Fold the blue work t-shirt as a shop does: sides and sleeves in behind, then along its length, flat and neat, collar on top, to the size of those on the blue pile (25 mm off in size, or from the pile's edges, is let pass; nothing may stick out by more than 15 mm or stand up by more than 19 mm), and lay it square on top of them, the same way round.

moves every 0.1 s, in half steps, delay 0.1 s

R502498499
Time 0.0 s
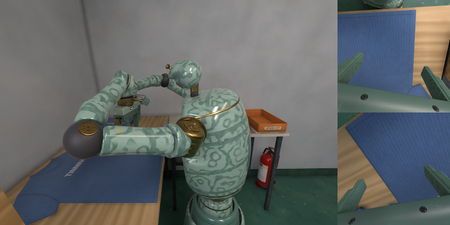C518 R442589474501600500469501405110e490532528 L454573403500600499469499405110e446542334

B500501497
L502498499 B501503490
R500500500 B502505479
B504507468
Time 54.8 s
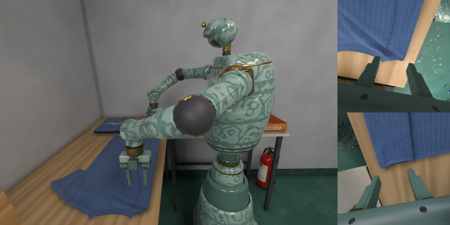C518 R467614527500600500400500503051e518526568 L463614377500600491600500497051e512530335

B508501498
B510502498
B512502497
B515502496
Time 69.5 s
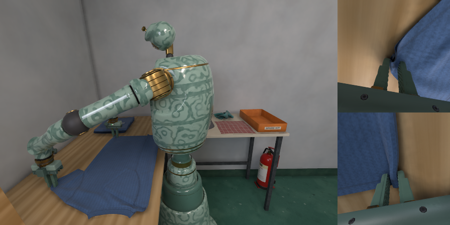C518 R389639529500600500400500503017e447546551 L352638407500600500600500497017e413550383

hold
R502500499500500500494 L502502499500500500494
hold
L502502499
L502502499
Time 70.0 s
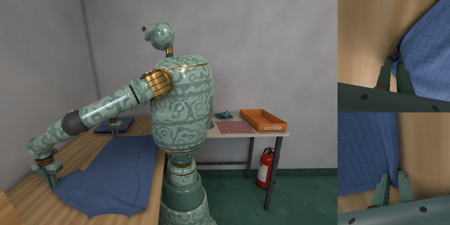C518 R389639529500600500400500503017e447546551 L353638407500600500600500497011e413550383

hold
hold
hold
hold
R500500500500500500495 L502502499500500500494
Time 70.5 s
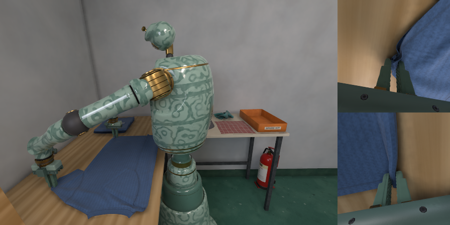C518 R389639529500600500400500503011e447546551 L353638407500600500600500497011e413549382

R502500499500500500495 L502502499500500500494
L504502498500500500495
hold
L502502499
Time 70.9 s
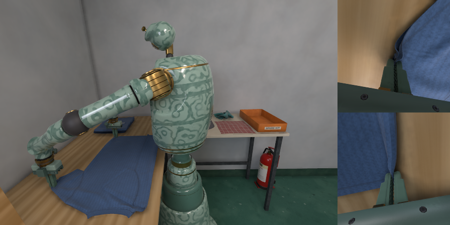C518 R389639529500600500400500503004e447546551 L353638407500600500600500497003e413549382

hold
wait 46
R503500501 L504502500
hold
R503500501
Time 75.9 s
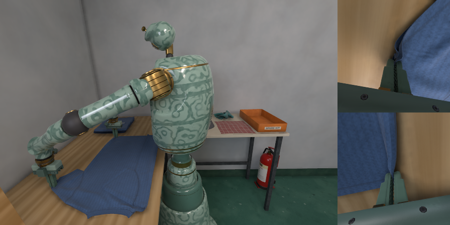C518 R389639529500600500400500503004e447546551 L353638407500600500600500497003e413549382

hold
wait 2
R502496499 L504494498
R502492499500500504500 L504486498
R503486501502500508500 L505472497
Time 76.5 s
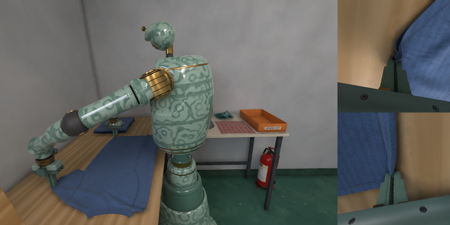C518 R390639529500600500400500503004e448546552 L353638407500600500600500497003e413549381

R503480501501500511500 L508458498
R504474500500500513500 L511446499
R509472500499500516500 L514440497
R510472502500500518500 L519440497
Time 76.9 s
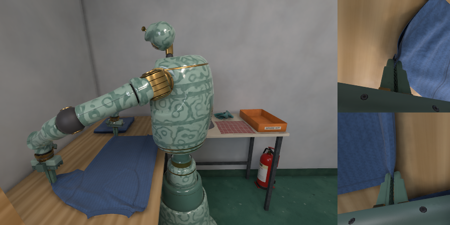C518 R390635529492600500400492503004e450543558 L355630406500600500600500497003e413544375

R513474500501500520500 L521442498501500502500
R515476499501500520500 L524444499500500504500
R516478501502500521500 L530446497501500506500
R521480501502500521500 L534448497500500509500
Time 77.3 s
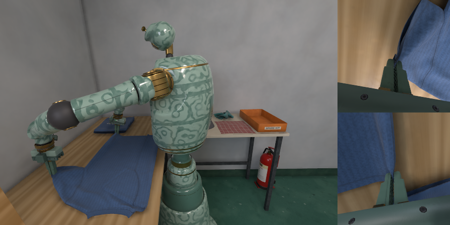C518 R392630529478598501402478503004e454538566 L359618405498600500600502497003e415536365

R524480499500500522500 L538450497500500509500
R527480500500500522500 L544450498500500509500
R527484500500500522500 L547454499502500508500
R527488500501500520500 L544460498501500506500
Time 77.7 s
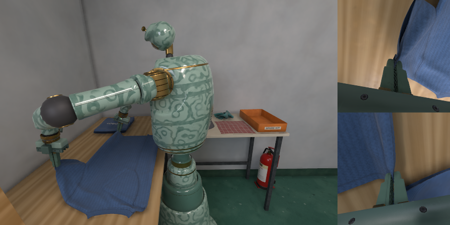C518 R397626529463593501407463503004e461537573 L366608405491600500600509497003e421530355

R524490499502500517500 L538470497500500504500
R518492500502500513500 L530478498500500504500
R511494499499500507500 L520486499
L511492499
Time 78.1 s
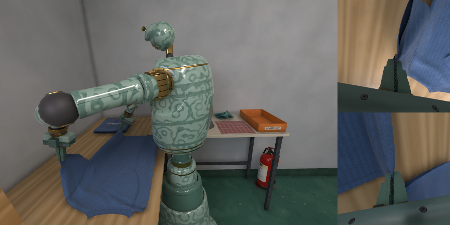C518 R401623529452587502413451503004e466538578 L374601404486599501599514497003e426527348

hold
hold
R501500502501500502500
hold
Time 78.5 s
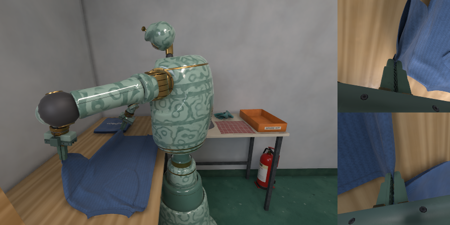C518 R402623529451587501413451503004e467538579 L376600404486599501599514497003e427526347

hold
hold
R500500500
R497500499 B499500500
R496500500 B497499500
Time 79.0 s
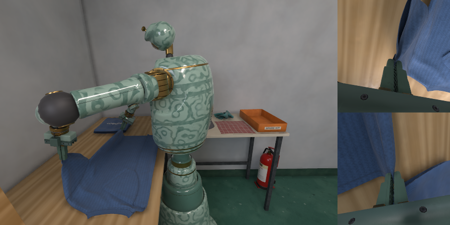C518 R402623529450587502414450503004e467539579 L376600404487599501599514497003e427526347

R494498501 B496499500
R491498500 B495499500
R488498499 B494499500
R484498499 B492498500
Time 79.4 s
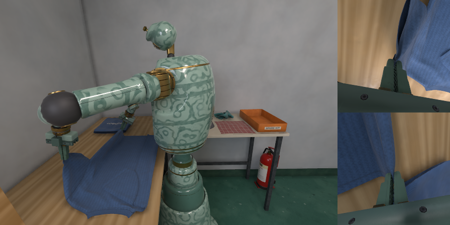C518 R402623529450587501414450503004e468539578 L377600404486599501599514497003e428526347

R483498502 B491498500
R483498502 B490498500
R480498501 B489498500
R477498498 B488497500
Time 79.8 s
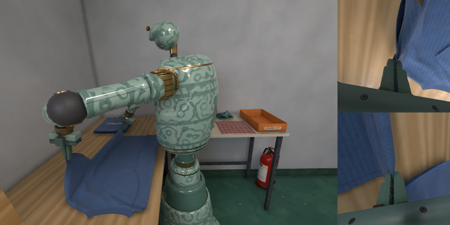C518 R402623529450587502413450503004e470539576 L381600404486599501599514497003e432526347

R474498502 B488497500
R474498502 B487497500
R471498501 B486497500
R470498499 B485497500
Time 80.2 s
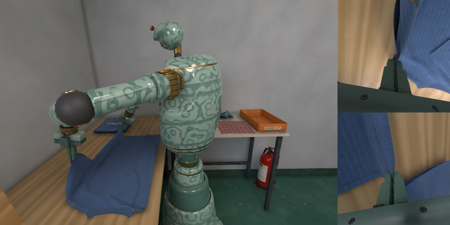C518 R402623529450587502413450503004e473539574 L387600404487599501599513497003e437526347

R470498502 B484496500
R468498503 B484496501
R468498503 B483496501
R467498501 B483497500
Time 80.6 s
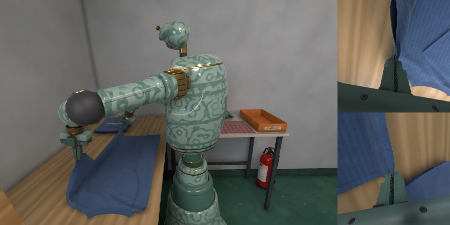C518 R402623529450587501413450503004e476539571 L394600403486599501599514497003e444526347

R466498499 B483496500
R464498500 B483496500
R465498502 B483496500
R467498501e480496477 B483496500
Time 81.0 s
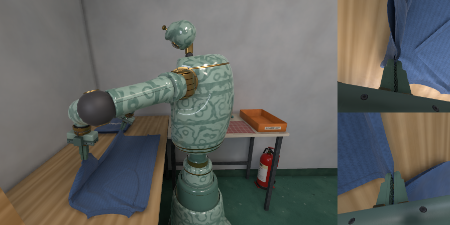C518 R402623529450587502413450503004e480540566 L401600403486599501599514497003e451526346

R467498501 B483496500
R467498501 B483496500
R468498503 B483497500
R468498503 B484497500
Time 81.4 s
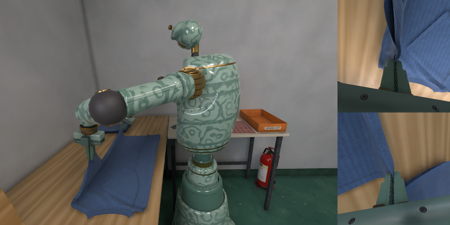C518 R402623529450587502413450503004e483540561 L408600403486599501599514497003e458526346

R469498500 B485497500
R470498499 B485496500
R472498503 B485496500
R476498501 B486497500
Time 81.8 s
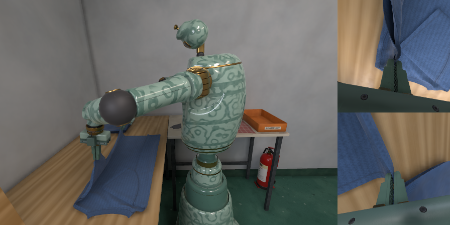C518 R402623529450587501413450503004e487541556 L415600403487599501599513497003e465526346

R478498500 B488498500
R477498498 B489498501
R479498502 B490497500
R481498503 B490498500
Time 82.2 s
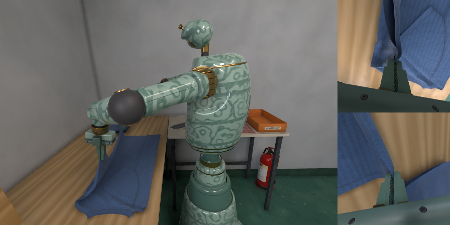C518 R402623528450587501413450502004e490542551 L420600402487599501599514497003e471526346

R486498503 B491498500
R487498500 B493498500
R488500499 B495498500
R489500501 B495499500
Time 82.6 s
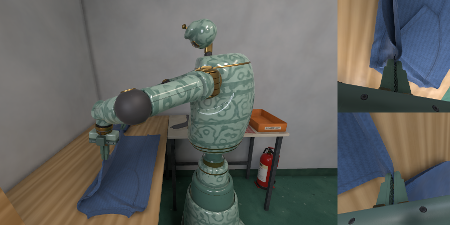C518 R402623529450587502413450503004e492543547 L424600402486599501599514497003e474526346

R494500501
R497498499 B498500500
hold
hold
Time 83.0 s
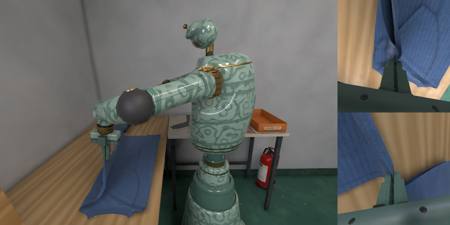C518 R402623529450587501413450503004e493544544 L425600402486599501599514497003e476526345

hold
hold
hold
hold
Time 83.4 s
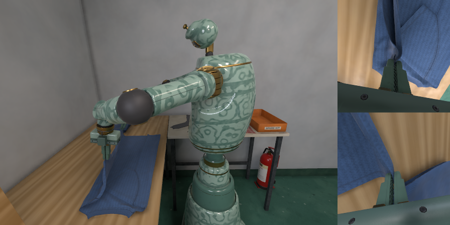C518 R402623529450587501413450503004e493544544 L425600402487599501599514497003e476526345

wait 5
R504500500 L506502499
R509500500 L513508500
R513500500499500503500 L520516499499500503500
R516502501500500504500 L526522498500500504500
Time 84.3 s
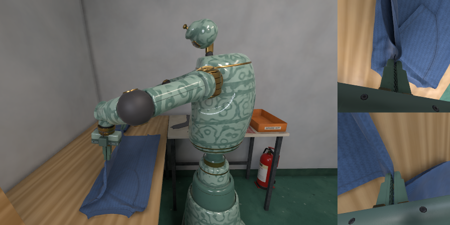C518 R403623529450587501413450503004e493544545 L426601402486599501599514497003e476527345

R521504501500500504500 L535528498500500504500
R523506502500500504500 L537534497500500504500
R525508501500500504500 L537538497500500504500
R525512501500500504500 L535540498500500504500
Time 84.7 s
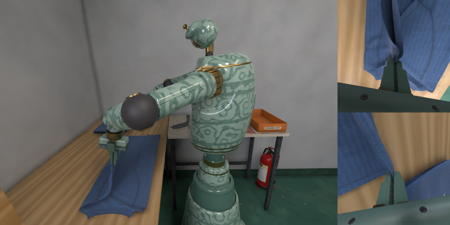C518 R407624529447585502415447503004e496543551 L433608402483599501599517497003e479529343

R522512500500500504500 L532542497500500504500
R521512501500500504500 L530544498500500504500
R520512499500500504500 L526544498500500504500
R520514499 L523544497500500504500
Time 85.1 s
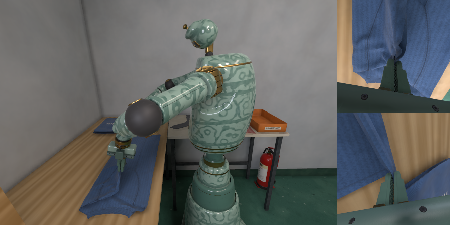C518 R412627529444583502417444503004e498544555 L439617401480598501598520497003e481533341

R519518497500500504500 L521546498500500504500
R518522500 L519548497500502504500
R515522499 L515544499500502504500
R511516499501500502500 L513536498
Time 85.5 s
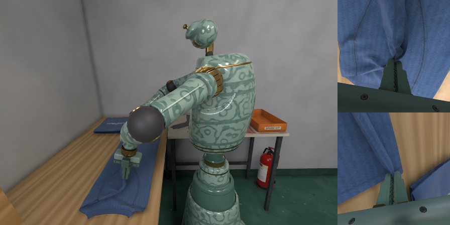C518 R415631529442582502418442503004e501547557 L444627401477597501597523497003e482537341

R508512498 L508526498
R504508500499500503500 L504516498
R503504501 L502508499
hold
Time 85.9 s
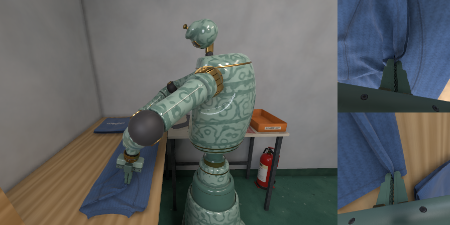C518 R417634529441581501419441503004e502549558 L445632401477597501597523497003e482540342

L501500502501500502500
hold
L502498499
hold
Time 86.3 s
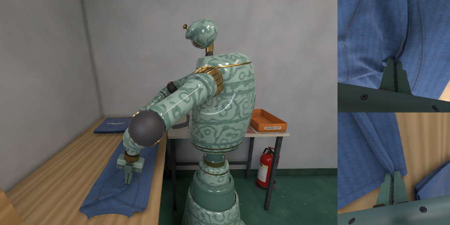C518 R417634529441581501419441503004e502549558 L445632401476597501597524497003e482540342

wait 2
R503498501 L504500498
R504500500 L507502496499500498500
R507502501502500499500 L514504493498500496500
R511502499501500497500 L518504491500500496500
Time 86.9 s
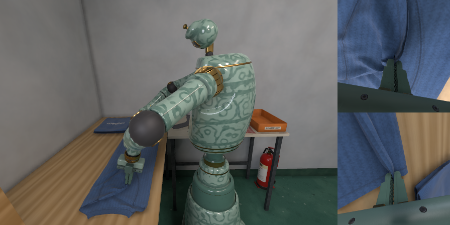C518 R417634529441581502419441503004e503549558 L446632400477597501597523497003e483540342

R512502501 L518504491500500496500
R512502501499500498500 L519504493500500496500
R509502500 L517504494500500496500
R506500499 L513504494
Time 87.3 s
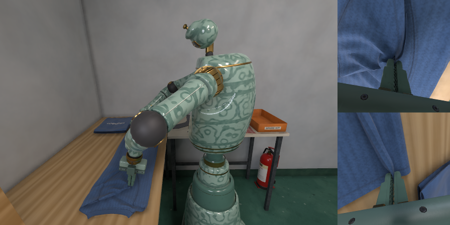C518 R419634529442582502418442502004e503549559 L450633399480598501598520497003e484540341

R504500500 L505502497499500498500
hold
hold
hold
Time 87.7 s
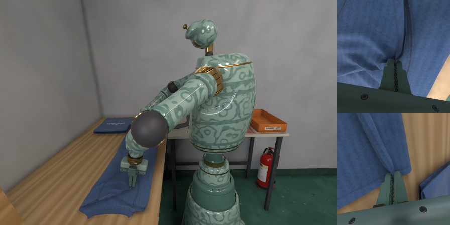C518 R420635529442582502418442502004e504549560 L451634398481598501598519497003e484540340

hold
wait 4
R504496498499500498524 L504498500499500498531
R508494498501500497500 L506496499
R509494500501500497500 L509494500501500497500
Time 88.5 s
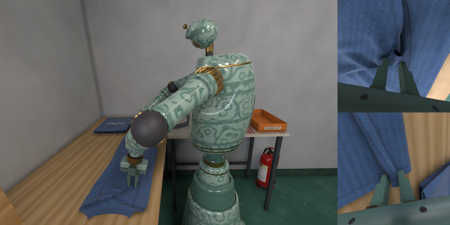C518 R420634529443582501418443503028e504549560 L451634398482598500598518497033e484540340

R510494502501500497500 L508494498501500497500
R509494500500500496500 L506496499500500496500
R511492499500500496503 L506496499500498496503
R515490499498500492500 L509492500500498496500
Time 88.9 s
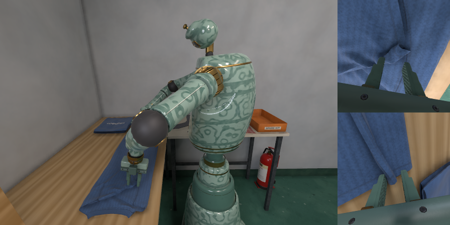C518 R422633529445584502416445502031e504547561 L452633398484599501599516497037e485539340

R521488501498500487507 L512484501500500496506
R527476500499500480500 L512474501500500491500
R530466498500500473505 L509464500499500489503
R529458499499500471500 L505456502501500488500
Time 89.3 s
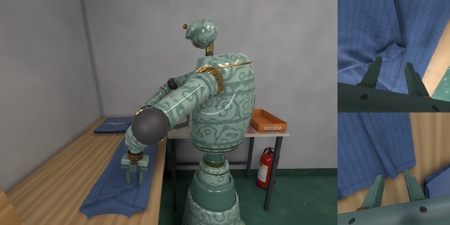C518 R427629529454589501411454503043e503543563 L454629398489599501599511497046e485538339

R526454498499500471505 L503452505501500488503
R521446498499500471500 L499450507499500489500e492476502
R516444497499500471500 L495450509499500489500
R510452497498500479500 L495458509500500491500
